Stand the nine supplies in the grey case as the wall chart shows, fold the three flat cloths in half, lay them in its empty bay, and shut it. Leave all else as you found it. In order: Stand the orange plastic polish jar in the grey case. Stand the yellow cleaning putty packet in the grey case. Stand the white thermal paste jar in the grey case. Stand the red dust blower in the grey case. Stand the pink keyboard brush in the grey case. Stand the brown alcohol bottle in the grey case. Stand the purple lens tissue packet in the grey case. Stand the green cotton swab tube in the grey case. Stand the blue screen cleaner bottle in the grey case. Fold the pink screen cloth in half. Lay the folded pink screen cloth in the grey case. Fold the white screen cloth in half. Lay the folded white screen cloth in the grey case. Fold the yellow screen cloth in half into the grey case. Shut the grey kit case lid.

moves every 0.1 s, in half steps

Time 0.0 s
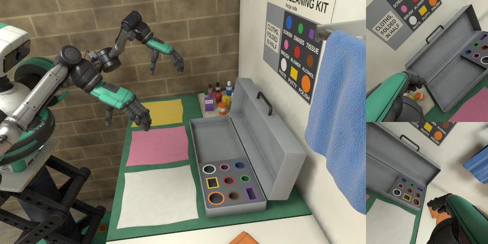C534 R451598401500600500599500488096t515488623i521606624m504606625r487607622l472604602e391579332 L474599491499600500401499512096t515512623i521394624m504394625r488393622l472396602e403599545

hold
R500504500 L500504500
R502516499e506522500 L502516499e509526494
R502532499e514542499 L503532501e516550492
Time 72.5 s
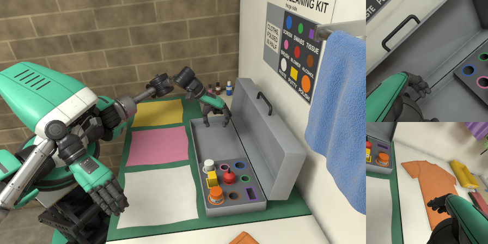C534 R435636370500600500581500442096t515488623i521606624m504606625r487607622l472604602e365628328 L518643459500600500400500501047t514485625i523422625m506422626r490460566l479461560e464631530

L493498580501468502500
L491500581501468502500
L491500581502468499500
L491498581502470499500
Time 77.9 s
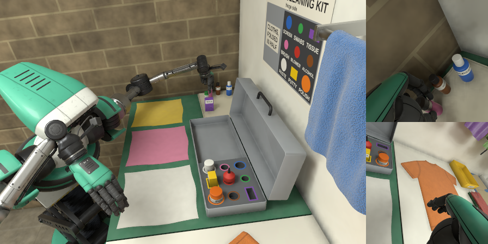C534 R435636370500600500581500442096t515488623i521606624m504606625r487607622l472604602e365629328 L524667578500600500477500403020t515472625i523438625m506437626r490460566l478461560e435638554

Li500504500
Li500505500
Lt500496499i500501499m500502499
Lt500492499i500501499m500504499r500500498l500500498
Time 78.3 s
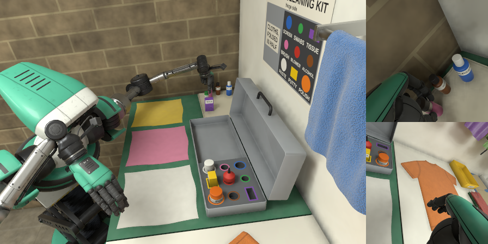C534 R435636370500600500581500442096t515488623i521606624m504606625r487607622l472604602e365629328 L524667578500600500477500403020t515474624i524441626m506437625r490460566l478461560e435638554

Lt500493499i500500499m500503499r500500497
Li499502499r500500497l501500497
Lt501494499i499503499m500503499r500500497
Li499504499r500500497l501499498
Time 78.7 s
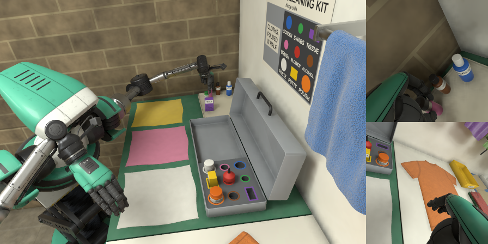C534 R435636370500600500581500442096t515488623i521606624m504606625r487607622l472604602e365629328 L524667578500600500477500403018t515472624i523439625m506438625r490460562l479461557e435638554

Lr500500497l500500498
Lr500499498l500500498
L498492501t500493498i500503499r500499498l500500498
L497478499
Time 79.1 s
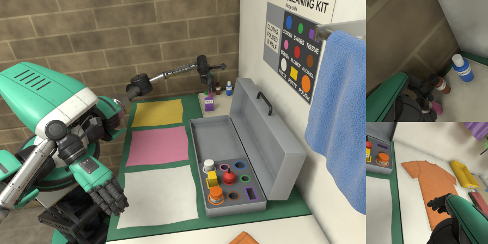C534 R435636370500600500581500442096t515488623i521606624m504606625r487607622l472604602e365629328 L524666578500600500477500403018t515472624i523440625m506438625r490459559l479460554e435638554

L499460498
L499444498500502500500r499499499l500499499
L498430494
L497422488
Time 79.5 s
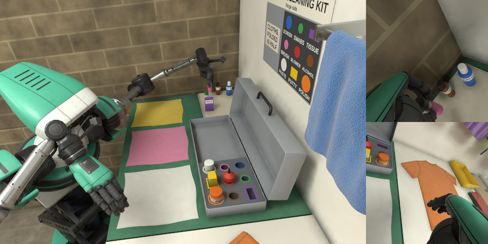C534 R435636370500600500581500442096t515488623i521606624m504606625r487607622l472604602e365629328 L524656578500600500476500403017t515471624i524440625m506438625r490458558l478459553e438638553

L496428474500502500500t501493498m500504498r500499499
L491444456500508500500t501492498i499504499m500505498l500499499
L488462436500512500500t501491498r500499498
L485480420500514500500
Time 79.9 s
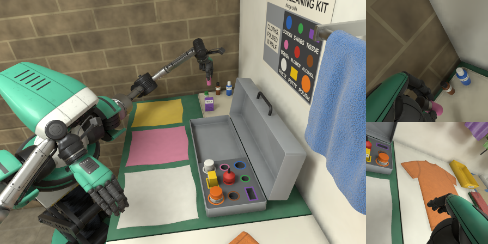C534 R435636370500600500581500442096t515488623i521606624m504606625r487607622l472604602e365629328 L523644569500600500471500404017t515471624i524440625m507438625r490457557l478458552e441637551

L485492409500516500500l500500499
L484498405501516502500
L487498406499520503500e493490503
L489500412498524501500
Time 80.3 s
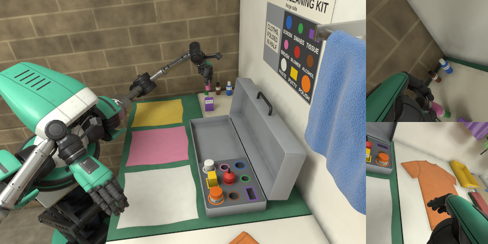C534 R435636370500600500581500442096t515488623i521606624m504606625r487607622l472604602e365629328 L519642550500600501460501408017t515471624i524440625m507438625r490457556l478458551e439636552

L491500418498528501500
L494502419498532501500
L496502420498532501500
L497502422498532501500t501492498
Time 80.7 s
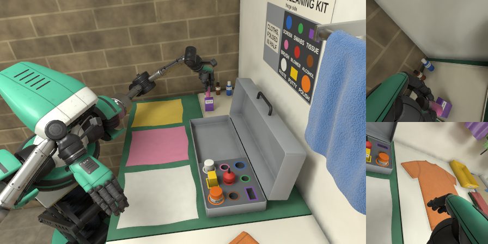C534 R435636370500600500581500442096t515488623i521606624m504606625r487607622l472604602e365628328 L518643534500600500441500419017t515471624i524440625m507438625r490457556l478458551e439636552

L496502424500532500500t501493498m499504498
L496502424500534500500t501494499i499503499
L496502424498534501500m500503499r500500501
L496500424498532501500l501500501
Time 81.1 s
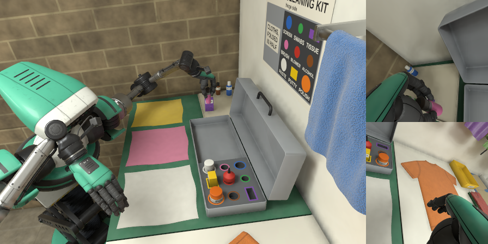C534 R435636370500600500581500442096t515488623i521606624m504606625r487607622l472604602e365628328 L517643518500600500424500435018t516472624i523440625m506439625r490457556l478458551e441636551

L496500424500532500500
L497502426500532500500
L496502424498532501500
L496500424498532501500
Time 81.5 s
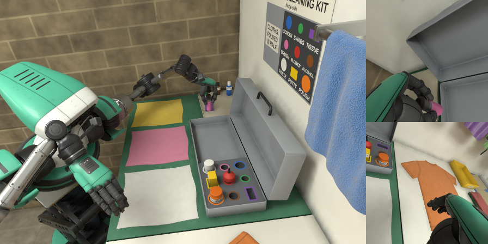C534 R435636370500600500581500442096t515488623i521606624m504606625r487607622l472604602e365628328 L516644502500600500411500454018t516472624i523440625m506438625r490457557l478458552e446636548

L498502423500532500500
L501502422499532498500
L503502421499532498500
L506502422498534501500
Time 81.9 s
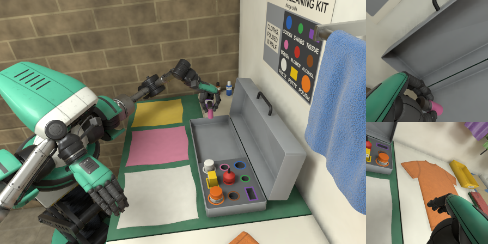C534 R435636370500600500581500442096t515488623i521606624m504606625r487607622l472604602e365628328 L516644486500600500403500476018t516472624i523440625m507438625r490457557l478458552e452637543

L506504422498534501500
L505504421500532500500
L505504421499532498500
L507504420500532500500
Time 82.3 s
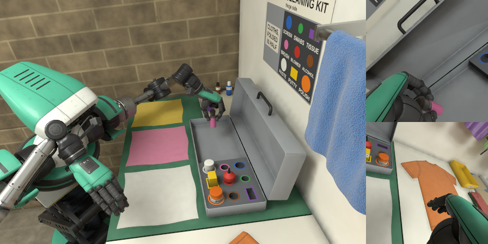C534 R435636370500600500581500442096t515488623i521606624m504606625r487607622l472604602e365628328 L518645469500600500400500499018t516472624i523440625m507438625r490457557l478458552e460639536

L508504422500532500500t500493498i500503499e531500464
L507504420500532500500e531500460
L506502422497532499500
L505504421497532499500
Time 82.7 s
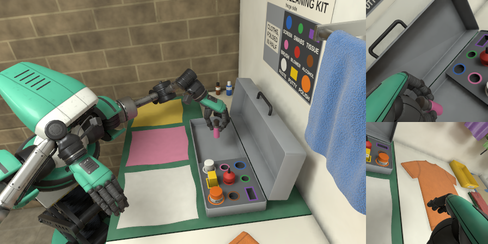C534 R435636369500600500581500442096t515488623i521606624m504606625r487607622l472604602e365629328 L519646453500600500403499523017t516471624i524440625m507438625r490457557l478458552e467639527

L506504422499532498500
L507504420500532500500
L507504420500532500500
L506506422499532498500t500493498m499504498
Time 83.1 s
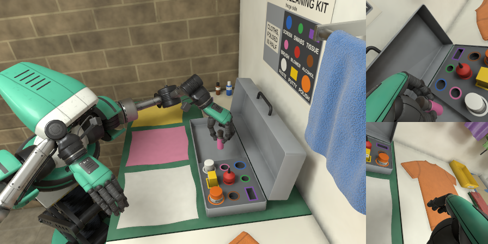C534 R435636370500600499581500442096t515488623i521606624m504606625r487607622l472604602e365629328 L520647436499600501410499544017t516471624i524440625m507438625r490457557l478458552e472640516

L504516434499528498500t500492498i499504499
L504532451497520499500t500491498m500505498r500500499l500500499
L502538467497512499500
L501536480t500492498m500504499
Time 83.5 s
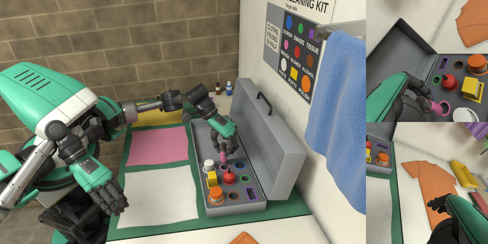C534 R435636369500600500581500442096t515488623i521606624m504606625r487607622l472604602e365629328 L521653425500600500418500558017t515471624i523440625m506438625r490457556l478458551e475643510

L500524489500502500500t500494499i500503499m500503499
L500512496500502500500l501500501
L500502500r500500501
hold
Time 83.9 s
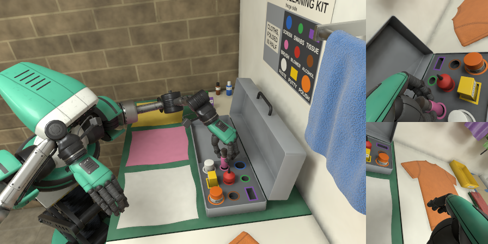C534 R435636369500600500581500442096t515488623i521606624m504606625r487607622l472604602e365629328 L521656423500600500419500559017t515472624i524440625m506438625r490457556l478458552e475644510

hold
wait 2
L500502500
L502504499500498500500
L502508499
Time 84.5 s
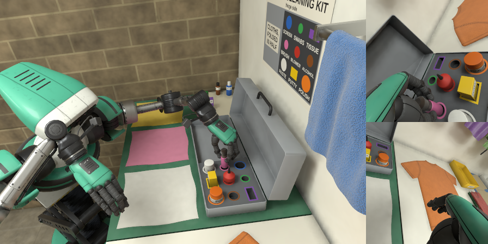C534 R435636370500600500581500442096t515488623i521606624m504606625r487607622l472604602e365629328 L522657423500600500419500559017t515472624i524440625m506438625r490457557l479458552e475644510

L500510500
L498510501
L498510501
L500510500
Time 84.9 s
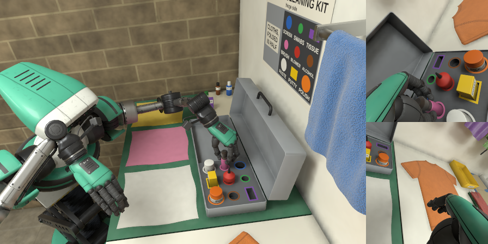C534 R435636370500600500581500442096t515488623i521606624m504606625r487607622l472604602e365629328 L522659423500600500419500558017t515472624i524440625m506438625r490457557l479458552e475645511

L500510500e498496505
L500508500
L498506501
L498510501
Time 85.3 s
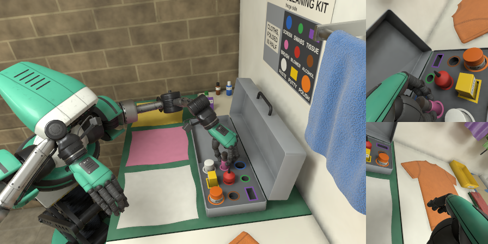C534 R435636370500600500581500442096t515488623i521606624m504606625r487607622l472604602e365628328 L522661423500600500419500558017t515472624i524440625m506438625r490457557l479458552e474645512

L500510500
L500510500
L500510500
L500510500
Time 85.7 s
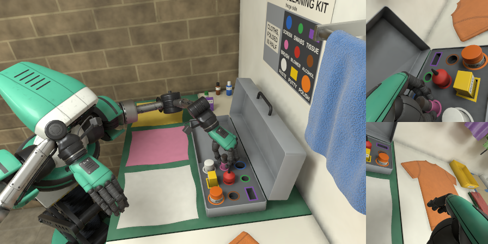C534 R435636369500600500581500442096t515488623i521606624m504606625r487607622l472604602e365628328 L522663423500600500419500558017t515472624i524440625m506438625r490457557l479458552e474646512

L501510502
Lt501492498
L500498500m500504499
Lr500500499
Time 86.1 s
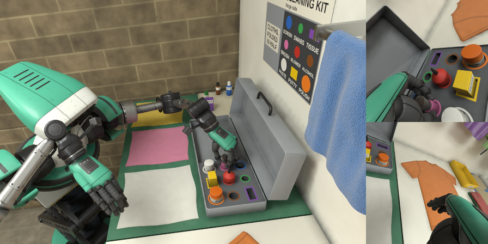C534 R435636370500600500581500442096t515488623i521606624m504606625r487607622l472604602e365628328 L522664423500600500419500558017t515471624i524440625m506438625r490457557l479458552e474646512

Lt501492498l500500499
hold
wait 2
L499500503t500496499i499502500m500502499
Lt499500500i500501500m500501500
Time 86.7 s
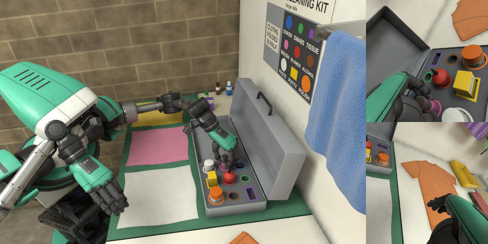C534 R435636369500600500581500442096t515488623i521606624m504606625r487607622l472604602e365628328 L522663423500600500419500558017t516471624i524440625m507438625r490457556l478458551e474646512

Lt500501500i500499500m500499500
L500500500t500501500i500498500m500498500
Lt500502500i500497500m500497500
Lt500503500i500497500m500497500
